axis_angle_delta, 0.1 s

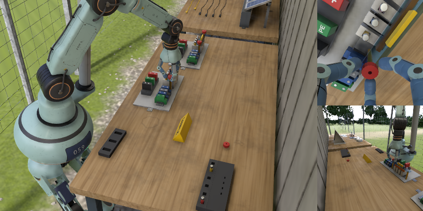R 209 444 96, 1 1 -100, 93 37 1, 30, tips 0 -23 146, 20 12 146, -20 12 146. Base. Camera 929 -682 935, -46 65 -60, 82 57 0

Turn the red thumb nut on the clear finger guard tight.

position: 0.0 0.0 0.1; rotation: -0.01 -0.01 1.00 28.0; gripper: 3.0; thumb: 0.0 0.1 0.0; index: 0.0 0.0 0.0; middle: 0.0 0.0 0.0
base: 0.0 0.0 0.0
